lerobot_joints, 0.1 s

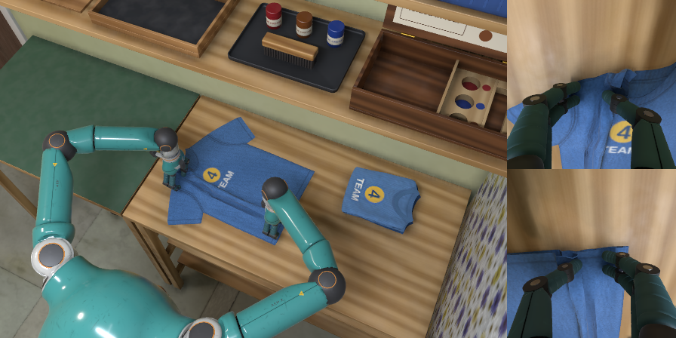R joints 106 65 -69 100 -88 90 58, 535 -187 18, -1 0 -100, -100 0 1, 29, tips 0 -22 145, 12 23 146, -12 23 146. L joints 121 66 -91 98 -79 79 57, 539 183 19, -1 1 -100, 100 0 -1, 32, tips 0 24 145, 12 -24 146, -12 -25 147. Torso joints 349. Base. Camera -51 -535 1506, 42 30 -86, 48 -88 -7
{"right_j1.pos": 105.9, "right_j2.pos": 65.4, "right_j3.pos": -69.4, "right_j4.pos": 99.7, "right_j5.pos": -88.2, "right_j6.pos": 89.7, "right_j7.pos": 58.3, "right_grip.pos": 23, "right_thumb_x.pos": 0.0, "right_thumb_y.pos": -22.4, "right_thumb_z.pos": 144.6, "right_index_x.pos": 11.5, "right_index_y.pos": 23.0, "right_index_z.pos": 146.1, "right_middle_x.pos": -11.5, "right_middle_y.pos": 23.5, "right_middle_z.pos": 146.3, "left_j1.pos": 121.4, "left_j2.pos": 65.8, "left_j3.pos": -91.3, "left_j4.pos": 98.0, "left_j5.pos": -79.3, "left_j6.pos": 78.7, "left_j7.pos": 56.7, "left_grip.pos": 25, "left_thumb_x.pos": 0.0, "left_thumb_y.pos": 24.3, "left_thumb_z.pos": 144.9, "left_index_x.pos": 11.5, "left_index_y.pos": -24.0, "left_index_z.pos": 146.5, "left_middle_x.pos": -11.5, "left_middle_y.pos": -24.7, "left_middle_z.pos": 146.7, "t1.pos": 348.5, "forward.pos": 0.0, "left.pos": 0.0, "turn_left.pos": 0.0}

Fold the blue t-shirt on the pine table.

{"right_j1.pos": 105.8, "right_j2.pos": 65.2, "right_j3.pos": -69.6, "right_j4.pos": 99.4, "right_j5.pos": -88.3, "right_j6.pos": 89.6, "right_j7.pos": 58.1, "right_grip.pos": 23, "right_thumb_x.pos": 0.0, "right_thumb_y.pos": -19.9, "right_thumb_z.pos": 145.1, "right_index_x.pos": 11.5, "right_index_y.pos": 19.9, "right_index_z.pos": 146.1, "right_middle_x.pos": -11.5, "right_middle_y.pos": 19.9, "right_middle_z.pos": 146.3, "left_j1.pos": 121.1, "left_j2.pos": 65.5, "left_j3.pos": -91.3, "left_j4.pos": 97.3, "left_j5.pos": -79.0, "left_j6.pos": 78.8, "left_j7.pos": 56.2, "left_grip.pos": 19, "left_thumb_x.pos": 0.0, "left_thumb_y.pos": 16.7, "left_thumb_z.pos": 142.9, "left_index_x.pos": 11.5, "left_index_y.pos": -17.4, "left_index_z.pos": 144.4, "left_middle_x.pos": -11.5, "left_middle_y.pos": -17.5, "left_middle_z.pos": 144.6, "t1.pos": 348.2, "forward.pos": -0.1, "left.pos": 0.2, "turn_left.pos": 0.0}
